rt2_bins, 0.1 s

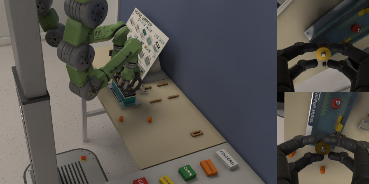R 335 -69 82, -1 0 -100, 96 29 -1, 8, tips 18 -17 131, 18 7 128, -18 17 130, -18 -6 128. L 335 83 88, 0 0 -100, -61 -79 0, 18, tips 19 17 131, 18 -17 130, -18 -17 131, -18 16 131. Base. Camera -235 -1213 1050, 38 70 -60, 90 -42 8

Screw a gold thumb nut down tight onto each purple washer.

0 128 129 128 129 128 166 205 128 128 128 128 130 128 128 128 128 128 127 128 128 128 128 128 128 166 221 128 128 128 128 128 128 128 128 128 128 128 128 128 128 128
